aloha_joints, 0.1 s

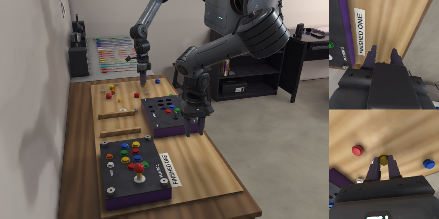R joints 76 69 -120 108 -49 -17 -36, 331 -394 74, 1 0 -100, -34 -94 0, 23. L joints 84 66 -123 132 -61 -26 60, 267 297 142, 0 0 -100, -100 0 0, 40. Torso joints 709. Base. Camera 597 1168 720, -22 -86 -46, -97 25 0
[1.466, 1.151, -2.141, 2.297, -1.069, -0.460, 1.042, 0.43, 1.326, 1.208, -2.092, 1.888, -0.860, -0.298, -0.628, 0.25, 0.709, 0.000, 0.000, 0.000]

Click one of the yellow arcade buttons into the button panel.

[1.466, 1.151, -2.142, 2.297, -1.069, -0.460, 1.043, 0.43, 1.313, 1.112, -2.050, 1.994, -0.940, -0.378, -0.435, 0.18, 0.709, 0.000, 0.000, 0.000]
